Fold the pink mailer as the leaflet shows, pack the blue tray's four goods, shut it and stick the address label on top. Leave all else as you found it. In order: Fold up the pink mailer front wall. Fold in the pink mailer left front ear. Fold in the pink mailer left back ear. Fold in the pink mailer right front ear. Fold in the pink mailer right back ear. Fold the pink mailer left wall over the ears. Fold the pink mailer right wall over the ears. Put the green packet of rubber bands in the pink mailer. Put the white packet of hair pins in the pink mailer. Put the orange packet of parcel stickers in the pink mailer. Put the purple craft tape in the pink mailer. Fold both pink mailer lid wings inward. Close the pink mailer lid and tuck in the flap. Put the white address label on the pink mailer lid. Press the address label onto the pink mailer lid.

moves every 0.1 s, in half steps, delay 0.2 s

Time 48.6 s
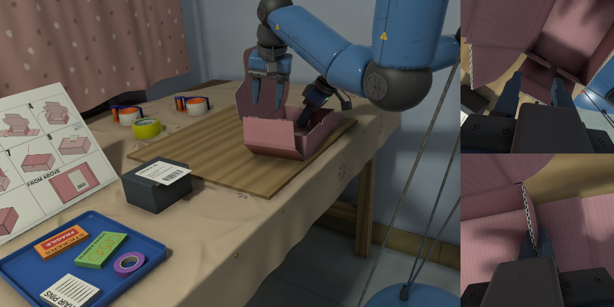C524 R541603523454584528553501585007e634539463 L511568471488595528595519475046e556539389

L477494467528466470500
L477496467527466469500
L477504467520468466500
L478514469514470461500
L480522472512472458500
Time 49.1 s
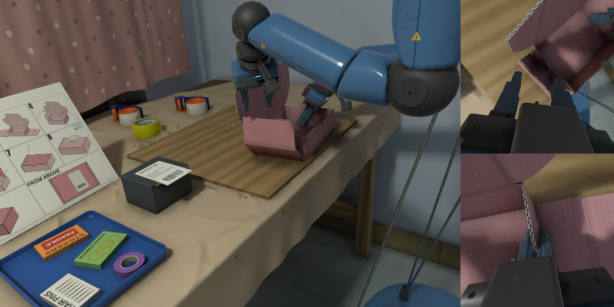C524 R541603523454584528553501585007e634539463 L504565461502584554599489513046e562539382

L482524474510474456500
L483526473509474454500
L484530477508474455500
L495544493506476457500
L504558509503478459500
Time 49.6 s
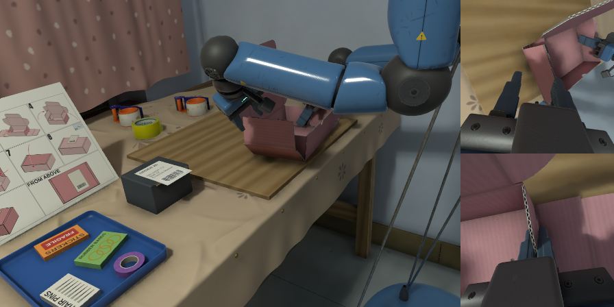C524 R541603523454584528553501585007e634539463 L499572453520573565578448534046e561539384

L510564517499480461500
L511558519499484467500
L508534511499492481500
hold
L500500500500498500500
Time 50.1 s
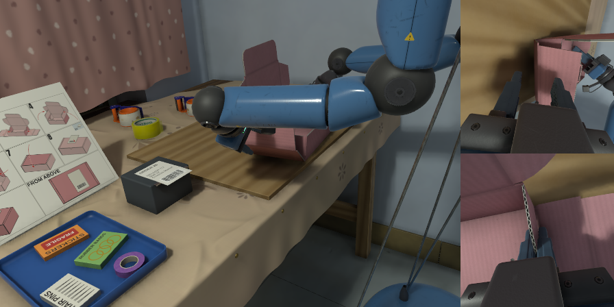C524 R541603523454584528553501585007e634539463 L500587456533562571547424544046e556539386

hold
L502502503
L515514518500498500500
L531524534499496498500
L537522545
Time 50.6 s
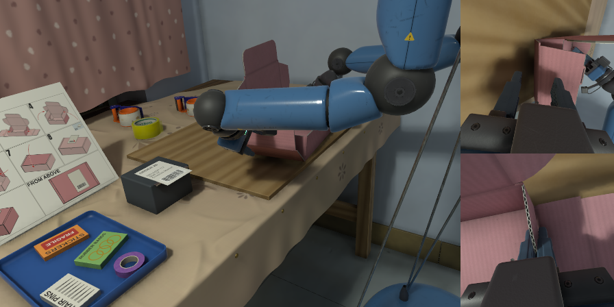C524 R541603523454584528553501585007e634539463 L501587456532562572546423545046e556539386

L536514551500498503500
L527504542492496513500
L520494528482494523500
L516490523479492529500
L516494523479492529500
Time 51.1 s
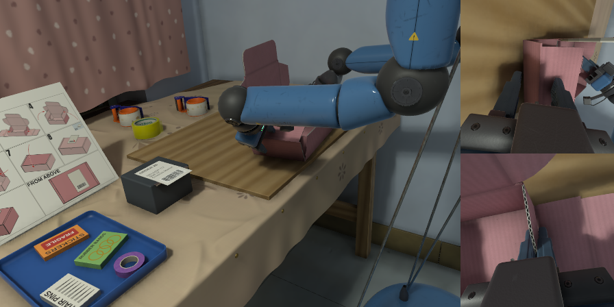C524 R541603523454584528553501585007e634539463 L510591468526567570549428550047e560539384

L516496523479490529500
L515498524479490529500
L515500524479490529500
L512504524481490528500
L501516519481488525500
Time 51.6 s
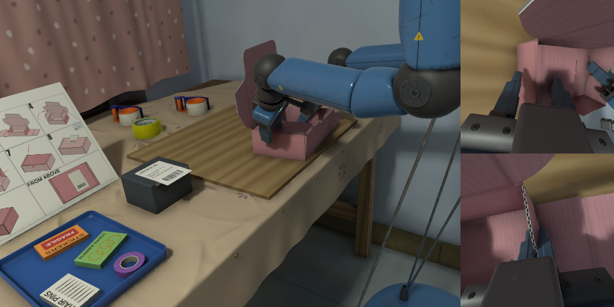C524 R541603523454584528553501585007e633539463 L514589474499583556559455567046e564539379

L492528513480486524500
L490538507480486524500
L491544501480486527500
L487542489481484528500
L483538480484484526500
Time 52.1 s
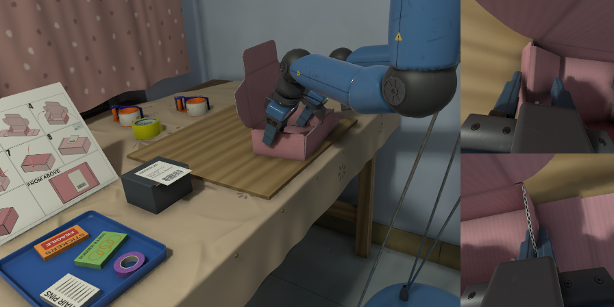C524 R541603523454584528553501585007e633539463 L514595478472588539558483580046e561539381

L488524484490490517500
hold
hold
L500500500499500498460
L500500500499500498460
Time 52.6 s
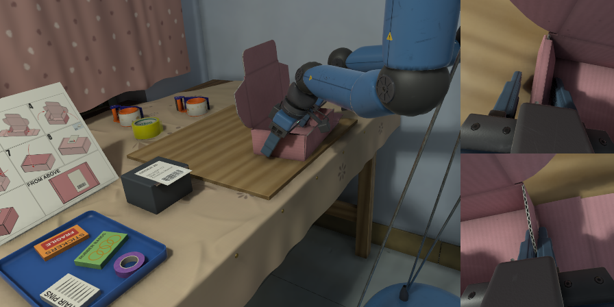C524 R541603523454584528553501585007e634539463 L512602475455585527552500586047e560539383

L498500501500500500460
hold
L499500498500500500467
hold
hold
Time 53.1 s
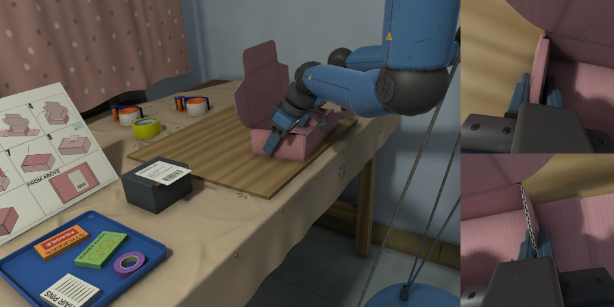C524 R541603523454584528553501585007e633539463 L512601476456585528552499586019e560539384

hold
hold
L500500503498500501497
hold
L500506503
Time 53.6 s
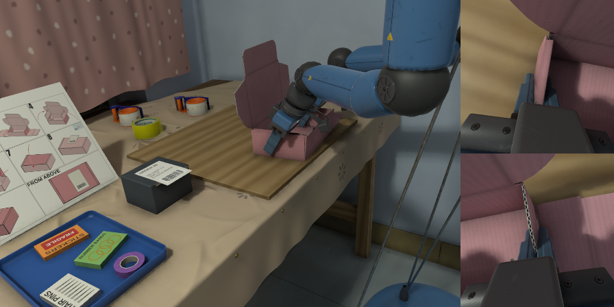C524 R541603523454584528553501585007e633539463 L511602475456585527552500586013e560539383

L500516503
L501524502
L500528500
L500528500
hold
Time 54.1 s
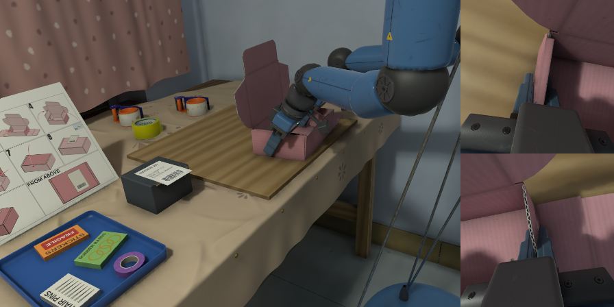C524 R541603523454584528553501585007e633539463 L511603475456586527552500585014e560539384

L498524501
hold
hold
L498512501
R500504500500500500515 L498504501502498503490
L498502501
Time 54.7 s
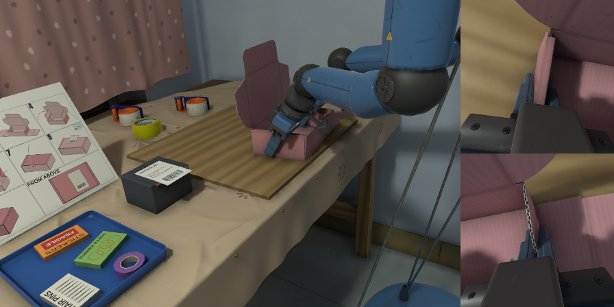C524 R541603523454584528553501585007e633539463 L512603475457586526552500585014e559539385

hold
hold
hold
hold
hold
hold
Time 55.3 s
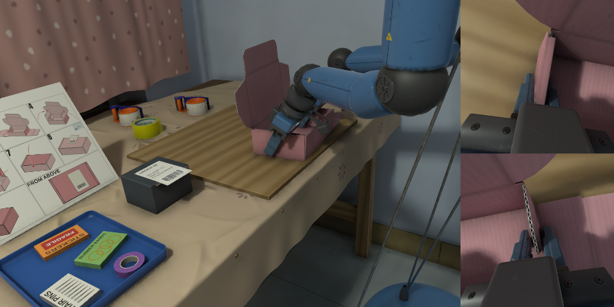C524 R541603523454585528553501585022e633539463 L512603475457586527552500585013e560539384

R516452491
R532406487498500501478
R542406507488496501500 L498502501506500501500
R549430534478492501500 L497502500509500499500
R550464567470488499500 L497502500510498497500
R550492592462486498500 L497502500511500495500
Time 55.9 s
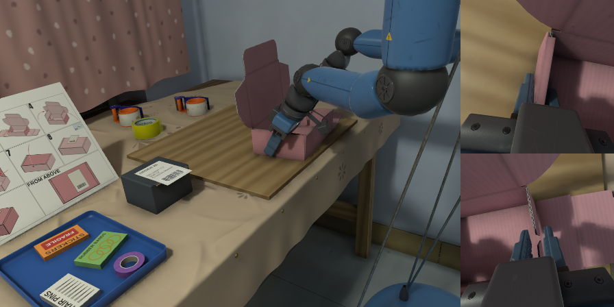C524 R547588522454585524552504585020e638539459 L512603475457586528552498585013e560539384

R553502602457484498500 L498504501511500495500
R554504601457484498500 L498502501510500497500
R547512591462486498500 L498502501507500500500
R538520578467488499500
R526532558472490498500
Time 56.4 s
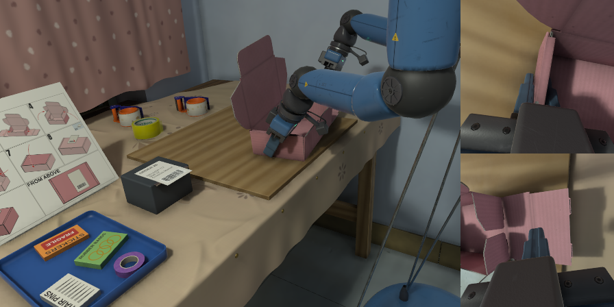C524 R562585545454587486541535584000e624537481 L511603475462586535551489585013e561539381

R506552533480494497500
R492568516486498498500
R481564494490498497500
R474546470493500497500
R471528459 L500502500501500504500
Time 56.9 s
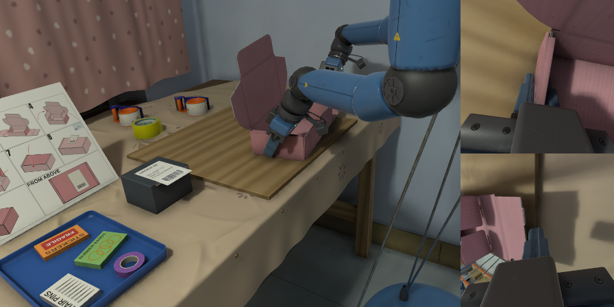C524 R566597558456581461534555576000e617526509 L511603475462586535552488585013e561539381

R476512463 L500502500497500507500
R481482469502500499540 L500502500495500506500
R482444468500498500540 L501502504496500508500
R479424463501500502540 L501502509497500507500
R474422460507502503540 L500502507497500507500
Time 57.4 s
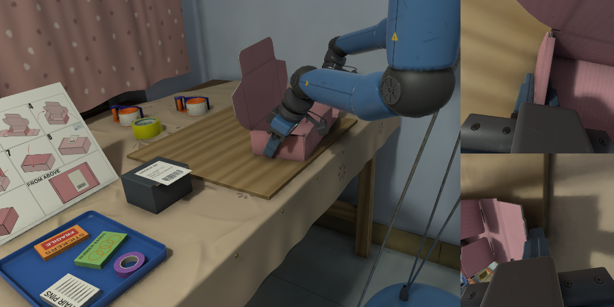C524 R560603551457581459535556575000e615528505 L511603474460586531551493585013e560539382

R469432453511502502540 L501502504497500507500
R467446450514502500500
R464460445519504499500
R460470440523506501500
R470480450518504502500
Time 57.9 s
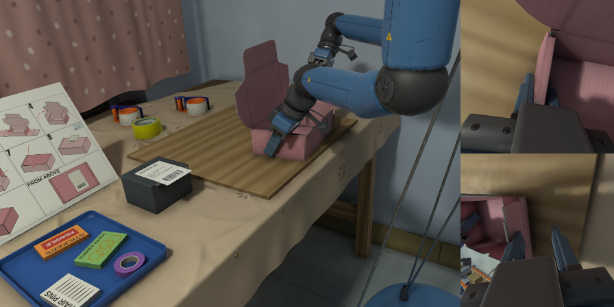C524 R553582539457584467536549579046e618534489 L512603475457586526552500586013e560539384

R485492476
hold
hold
hold
hold
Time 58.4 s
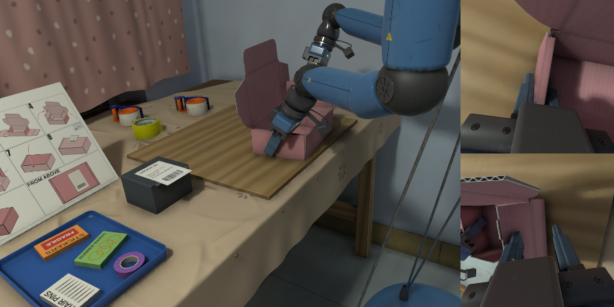C524 R547578529456587480538539584045e621537479 L512603475456586527552500586013e560539384

R489506478502500503500
R479516461503500508500
R479528461501498509500
R481538469500498510500
R483542476507502507500
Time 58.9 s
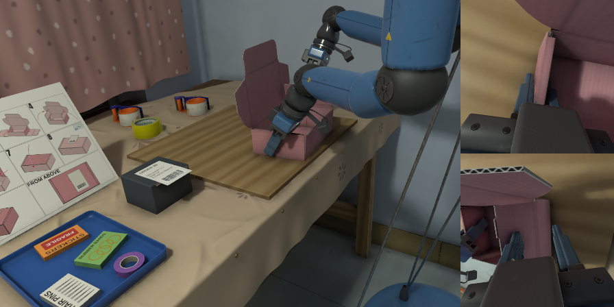C524 R545579527454587480538539584046e622538476 L512603475457586526552500586013e560539384

R487540482516504501500
R490540490524508495500
R491542494529512492500
R494542499533514494500
R499544506534514496500
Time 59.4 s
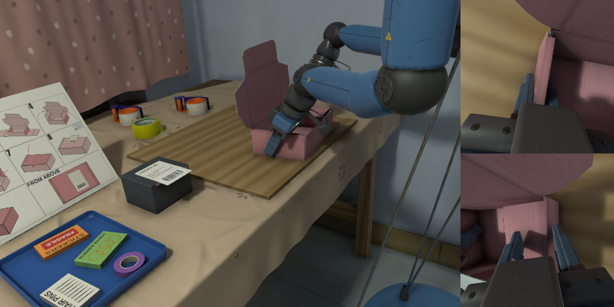C524 R540589520449585488537534586046e627539469 L512603475457586526552500586013e559539384

R506544515532516497500
R512540524529516496500
R510524517519510496500
hold
hold
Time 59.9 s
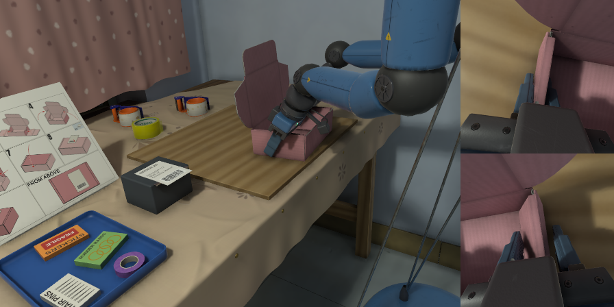C524 R540600521454586521550506586046e632539464 L512603475457586526552500586013e559539384

R501502502500500500460 L497502500501500504510
R501502502500500500460 L497502500501500504509
R500502500500500500460
hold
R501502504502500499460
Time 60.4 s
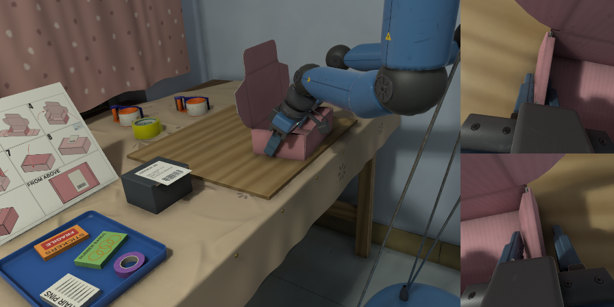C524 R541602523456585527553501585046e633539464 L512603475457586526552500586013e559539384

hold
L499508498501500502500
hold
hold
hold
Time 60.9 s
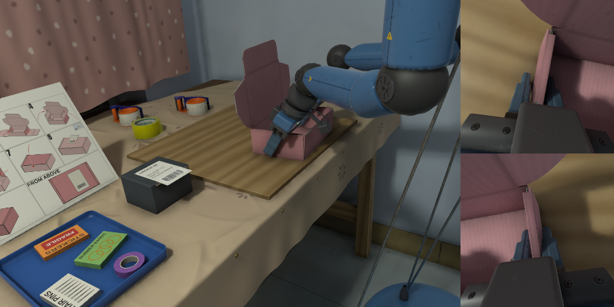C524 R541602523454585526553502585017e633539464 L512603476456586526552500586022e560539384

hold
hold
R498500501500500500500
hold
hold
hold
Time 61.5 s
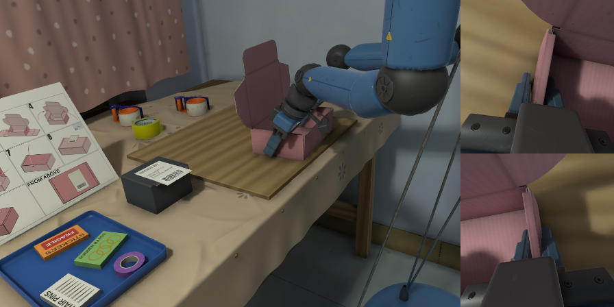C524 R541602523455585527553502585016e633539463 L512603476456586526552500586022e560539384

R499500498502500499510
R499502498500500500507
hold
hold
hold
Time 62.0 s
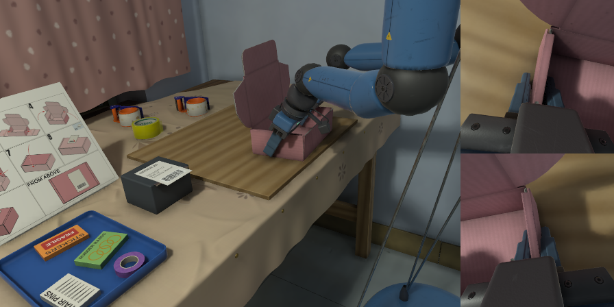C524 R541602523455585526553502585014e633539463 L512603476456586526552500586022e560539384

R498498501
hold
R498500501502500499500
R498502501503500498500
hold
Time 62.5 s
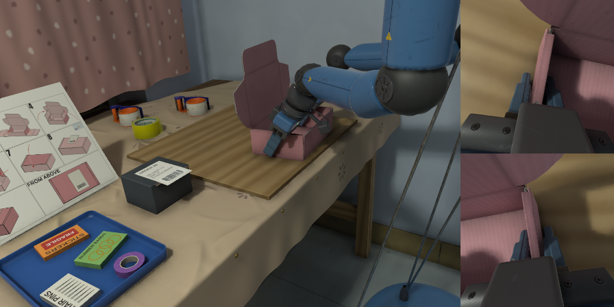C524 R541602523455585526553502585022e633539463 L512603475456586526551500586022e560539384

hold
R497500500500500500478
hold
R500500500
hold
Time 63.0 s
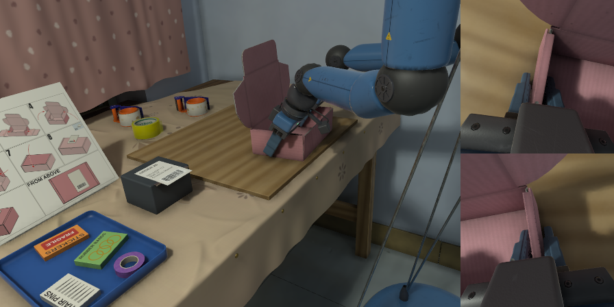C524 R541602523456585527553500585022e633539464 L512603475456586526551500586022e560539384

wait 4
R499500498500498500507
hold
R499502498
R499512498
R500520500
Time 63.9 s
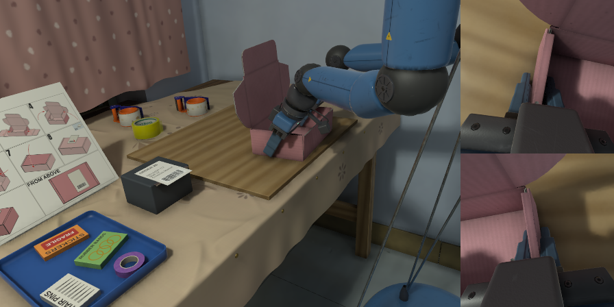C524 R541602523456585528553500585013e633539464 L512603475456586526552500586022e560539384

R500528500
R500532500
hold
hold
hold
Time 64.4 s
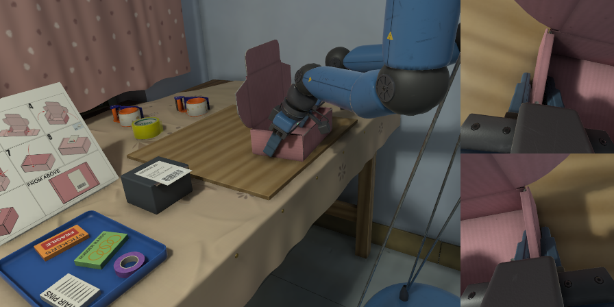C524 R541603523456586528553500585014e632539464 L512603475456586527552500586022e559539385

R498502504500500500500
hold
hold
hold
hold
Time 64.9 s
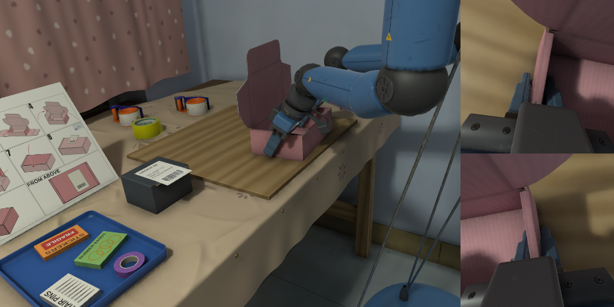C524 R540603523457586527553500585014e632539464 L512603475456586527552500586022e560539384

R500500500500500500500
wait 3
R498500501500500500510
R498500501500500500508
hold
hold
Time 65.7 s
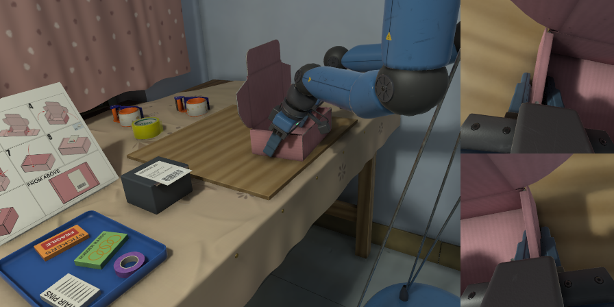C524 R541603523457587526553500585014e631539464 L512603475456586527552500586022e560539384

hold
hold
R502500499501500502500 L499502498
R513472491502500503500 L510466493
R529436482502500503518 L524418483501500502540
R538410488498500501500 L525394473502496499540
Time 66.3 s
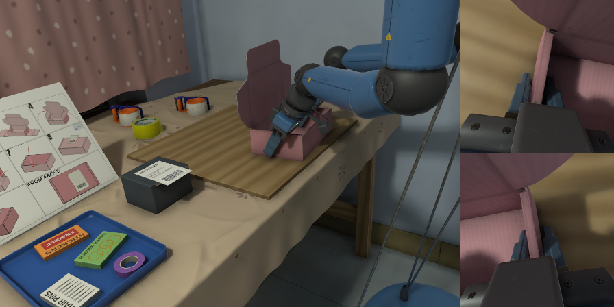C524 R540603523457586527553500585022e632539464 L512603475456586526552500586022e560539384

R543400502496498498500 L513398464502490496540
R545416536492496496500 L483436456503476493540
R549444576487494495500 L450482447504464488540
R548460599484494494500 L427506439504456485537
R547466601483494493500 L418512433504452485500
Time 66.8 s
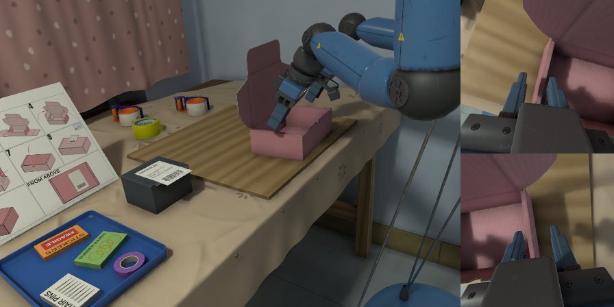C524 R550582522456586525552501586040e637539459 L516581468456586525546498589032e562539377

R534478569488496494500 L416510430506448484500
R516490526 L415506425506448484500
L415504421506448484500
L412502420506448484500
L411500419506450484500
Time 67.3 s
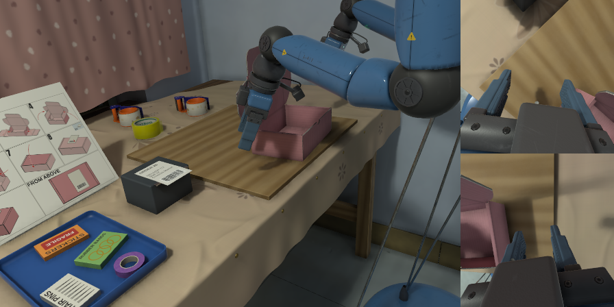C524 R561573543460591512548510587040e627539471 L492583448463592510498489599076e563539380

L411498419504452485500
L411496419504454485500
L412496418505456487500
L415502418505454487500
L419512423504452485500
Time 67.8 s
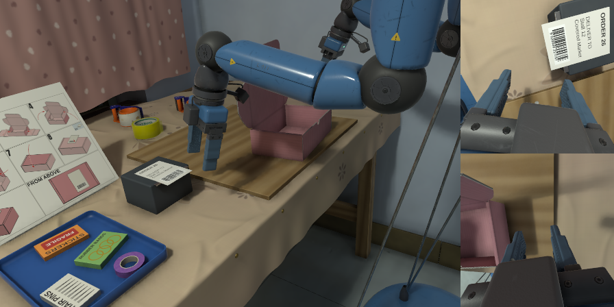C524 R561573543460591512548510587040e627539471 L468583426476597501451487586076e552539388

L425524435504452485500
L435536450504452485500
L442540460504456485500
L451536466504462488500
L471520479503476493500
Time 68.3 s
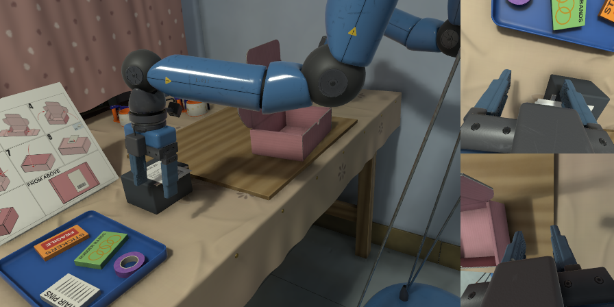C524 R561573543460591512548510587040e627539471 L448587408490599498419493559076e530534391

L490506493
hold
L502498499498500501500
L500498500
hold
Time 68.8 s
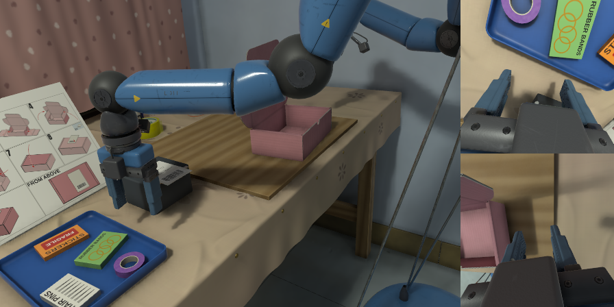C524 R561573543460591512548510587040e627539471 L440593401498600499408499538076e520530390

B501507500
B502519500
B503532499
B503537499
B503535499
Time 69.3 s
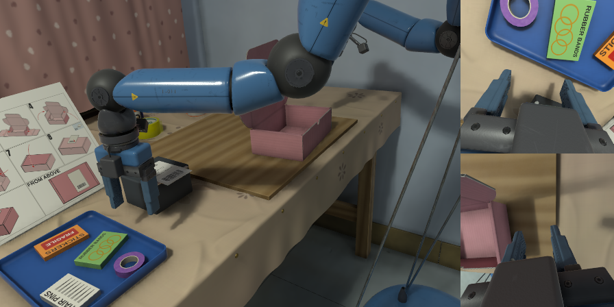C524 R560574542460591512548510587040e624539469 L438592401498600498408498538076e517530388

B503524499
B501510499
hold
hold
hold
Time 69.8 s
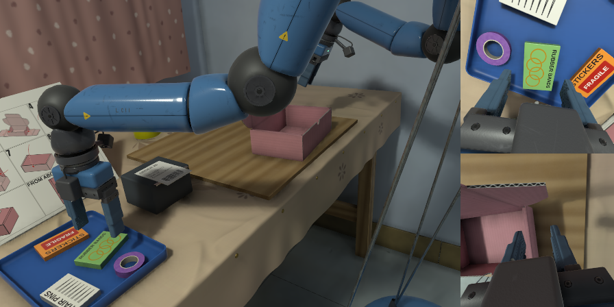C524 R546573529461591513549509587040e613539458 L424595388499600500408499538076e506530378

hold
hold
hold
hold
hold
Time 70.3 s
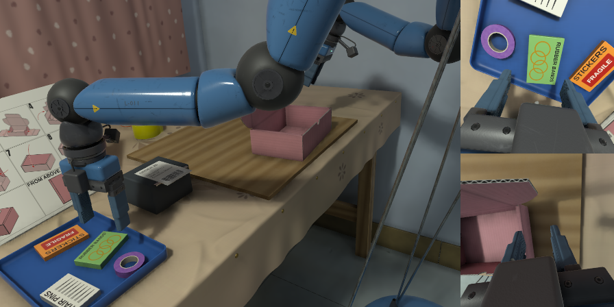C524 R548573531460591512548510587040e614539459 L426593390498600499408498538076e506530378

hold
L491530494502492499500
L480564485502484496500
L482564486502488496500
L494546495
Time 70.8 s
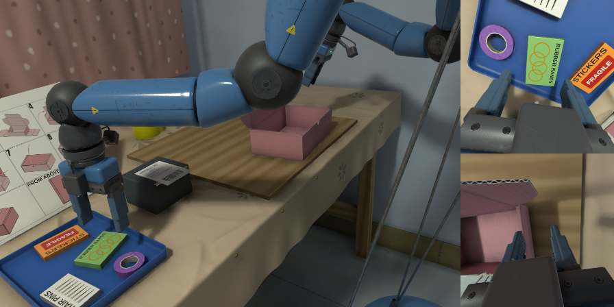C524 R549573531460591512549510587040e614539459 L426596390498600499407499536076e505529378

L500522500500498500500
hold
hold
L503500500501500502476
hold
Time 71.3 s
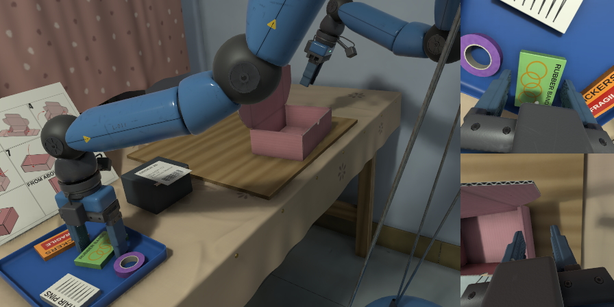C524 R548573531460591512548510587040e614539459 L423606388501600500405501530076e499526378

L499502498500500500500
hold
hold
hold
L500498500
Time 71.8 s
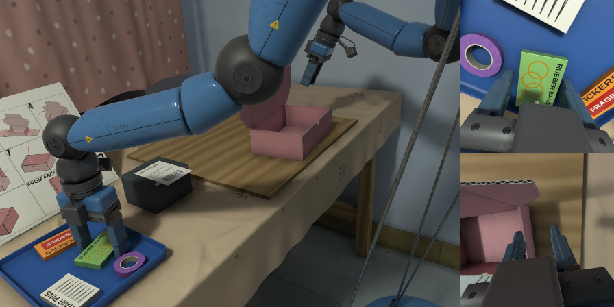C524 R548573531460591512548510587040e614539459 L423607388500600500405500530071e500527378

hold
L500498500500500500494
L500500500
L500500500
hold
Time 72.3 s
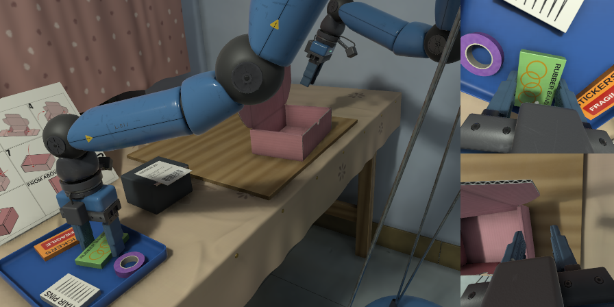C524 R548573531460591512548510587040e614539459 L423606388500600500405500530057e500527378

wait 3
L500498497
L499498496
L500498497
hold
hold
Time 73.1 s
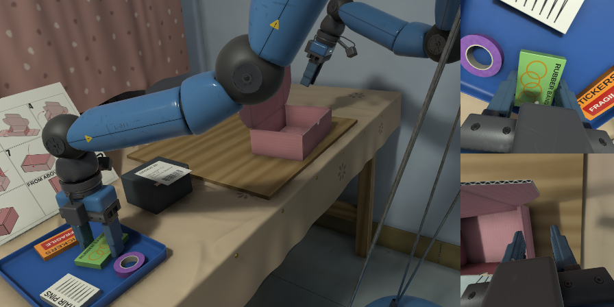C524 R548573531460591512548510587040e614539459 L423606387500600500405500530057e500526378

L502494499
L504468502
L513440511500502500500
L538430532502506499500
L563432553502510496500
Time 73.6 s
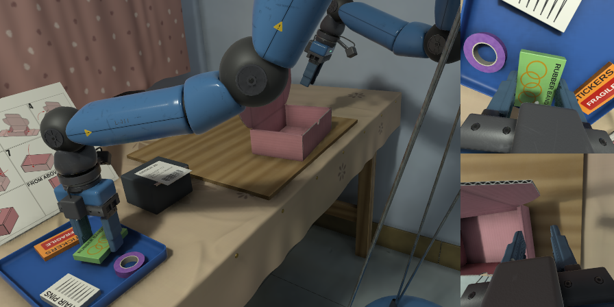C524 R548573531460591512549510587040e614539459 L424601388500600500405500531057e501527378

L579440566502512496500
L588452572503510498500
L594466573503508498500
L598478572502506496500
L603488569
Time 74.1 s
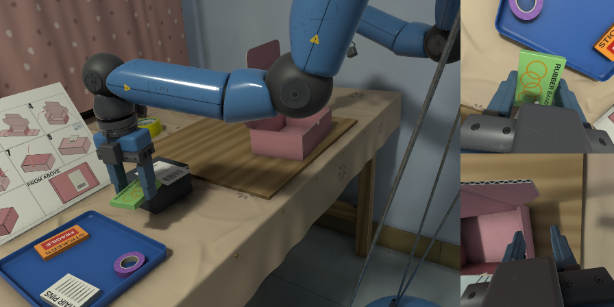C524 R548573531460591512549510587040e614539459 L443585404501600502408500539057e517534380

L605492568502502499500
L605494568502502499500
L608496568
L606498569500502497500
L603502572502504496500
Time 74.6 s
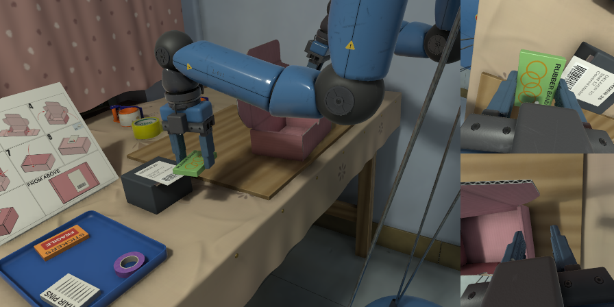C524 R548573531460591512549510587040e614539459 L468582421501600503409500541057e535538379

L601506573502506496500
L601508576502506496500
L592506584500506497500
L581502592499506498500
L572498601499506498500
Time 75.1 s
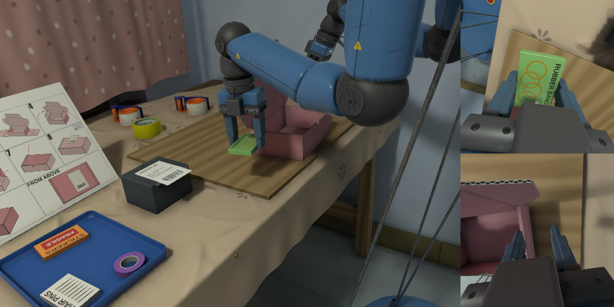C524 R548573531460591512549510587040e614539459 L497582441503600503411501545057e542539377

L568496606500506500500
L565494608500504503500
L565494608500504503500
L565494608500506503500
L562500603500506503500
